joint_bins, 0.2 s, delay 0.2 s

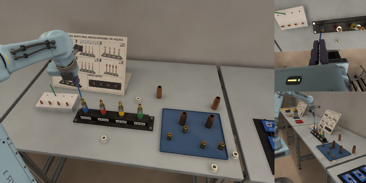R joints -49 29 -52 94 11 62 152, 590 114 242, 27 1 -96, 2 -100 0, 3. Torso joints 506. Base. Camera 48 -173 717, 71 6 -70, 6 -100 -3

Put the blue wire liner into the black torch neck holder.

129 129 129 129 130 125 128 0 128 128 128 128
